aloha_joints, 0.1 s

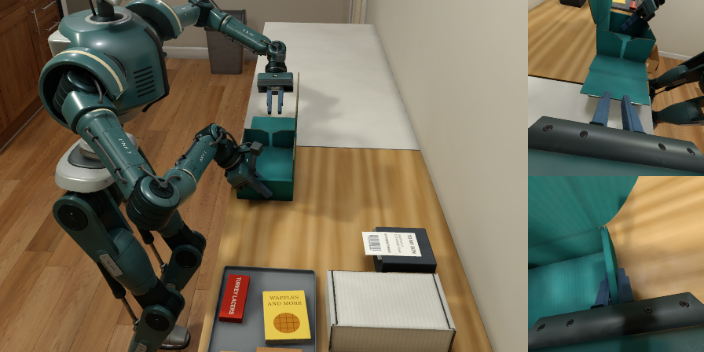R joints 59 41 -89 126 21 -76 91, 433 -82 892, 63 18 -76, 8 -98 -17, 9. L joints 54 82 -74 101 -40 58 -95, 398 286 944, 10 -81 -58, -100 -8 -6, 20. Torso joints 420. Base. Camera 607 -1213 1673, -13 83 -54, 99 16 0
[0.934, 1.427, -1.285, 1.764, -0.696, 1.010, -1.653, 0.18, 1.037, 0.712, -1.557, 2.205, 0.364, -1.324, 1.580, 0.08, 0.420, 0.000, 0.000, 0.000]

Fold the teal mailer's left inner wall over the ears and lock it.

[0.919, 1.387, -1.286, 1.650, -0.728, 1.061, -1.705, 0.18, 1.026, 0.728, -1.550, 2.209, 0.353, -1.292, 1.589, 0.00, 0.420, 0.000, 0.000, 0.000]
